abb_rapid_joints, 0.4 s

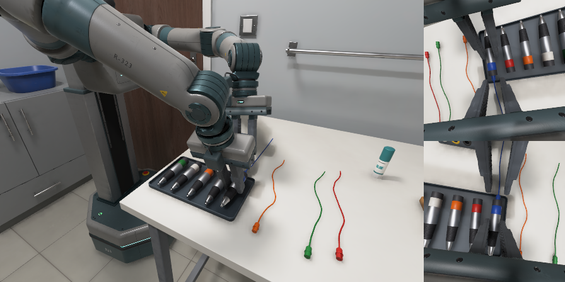R joints -64 137 33 81 143 -44 -79, 701 -354 39, 14 36 -92, 99 -13 10, 23. L joints 91 -17 -96 44 -85 68 -38, 704 -272 68, 15 -28 -95, -97 13 -19, 27. Torso joints 619. Camera 796 -748 377, -32 82 -47, 93 37 1
T_ROB_R: MoveAbsJ [-64.3,137.1,33.0,81.2,142.7,-44.1,-78.9], vmax, fine, tool0;
T_ROB_R: g_MoveTo 23.0;
T_ROB_L: MoveAbsJ [90.7,-17.4,-95.8,43.8,-85.0,67.8,-38.4], vmax, fine, tool0;
T_ROB_L: g_MoveTo 26.7;
Set_torso [619.1];

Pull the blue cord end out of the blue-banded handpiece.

T_ROB_R: MoveAbsJ [-64.3,137.0,33.1,81.2,142.7,-44.3,-79.0], vmax, fine, tool0;
T_ROB_R: g_MoveTo 0.0;
T_ROB_L: MoveAbsJ [88.9,-18.9,-96.1,40.3,-85.2,66.8,-39.9], vmax, fine, tool0;
